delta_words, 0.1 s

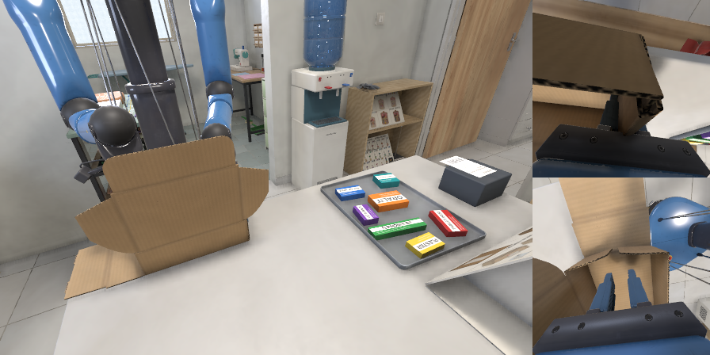R -297 365 462, 0 100 0, -38 0 92, 26. L -93 432 524, 22 88 -42, 92 -4 38, 15. Base. Camera 1234, -3 51 86, 100 5 0

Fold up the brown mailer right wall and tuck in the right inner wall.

R right 1 down 1 near 2 tipaway 0 L right 1 down 17 tipnear 1 tipright 1 close 3 B500500500
